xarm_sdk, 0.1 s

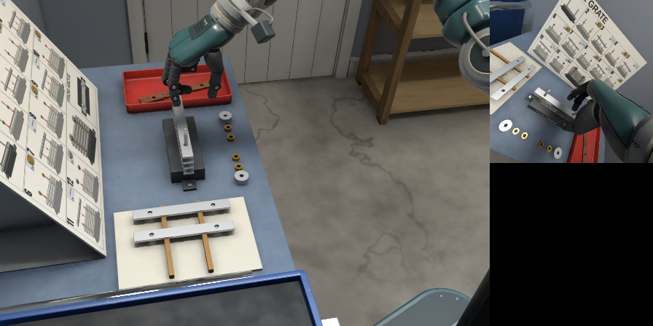R 420 -475 135, 0 -1 -100, 94 -35 0, 36, tips 15 17 126, 22 79 128, 5 57 117, -10 40 66, -21 39 60. Camera 825 211 782, -42 -56 -72, -82 57 5
arm.set_servo_cartesian([420.1, -474.6, 135.2, -180.0, 0.5, 69.4])
arm.set_gripper_position(317)
arm.move_thumb(14.6, 17.5, 126.1)
arm.move_index(22.5, 79.4, 128.2)
arm.move_middle(5.3, 57.2, 117.3)
arm.move_ring(-9.7, 40.4, 66.0)
arm.move_little(-21.4, 38.9, 59.5)

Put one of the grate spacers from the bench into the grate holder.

arm.set_servo_cartesian([420.0, -474.7, 135.3, -180.0, 0.5, 69.3])
arm.set_gripper_position(603)
arm.move_thumb(15.2, -12.1, 123.0)
arm.move_index(16.0, 105.3, 123.9)
arm.move_middle(5.9, 43.2, 77.5)
arm.move_little(-21.2, 38.8, 59.6)
